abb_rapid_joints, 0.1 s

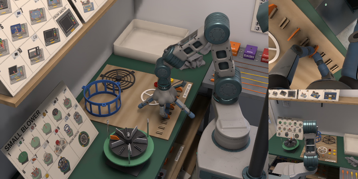R joints 67 -80 8 135 0 41 -78, 372 -99 889, -7 -2 -100, -1 100 -2, 0, tips 0 -10 158, 124 0 138, 0 10 158, -124 0 138. Torso joints 591. Base. Camera -26 1258 2218, 29 -71 -64, -93 -36 -2
MoveAbsJ [67.3,-80.0,7.7,135.5,0.4,40.9,-77.8], vmax, fine, tool0;
g_MoveTo 0.4;
Set_thumb [0.0,-9.5,158.2];
Set_index [124.1,0.0,138.1];
Set_middle [0.0,9.9,158.2];
Set_ring [-123.9,0.0,138.2];
Set_torso [590.7];
Set_base [0.0,0.0,0.0];

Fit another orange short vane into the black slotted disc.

MoveAbsJ [67.2,-80.1,6.1,135.1,0.4,42.8,-77.6], vmax, fine, tool0;
g_MoveTo 0.0;
Set_thumb [0.0,-6.6,156.1];
Set_index [121.1,0.0,140.1];
Set_middle [0.0,5.5,156.0];
Set_ring [-120.9,0.0,140.2];
Set_base [0.1,0.0,0.0];
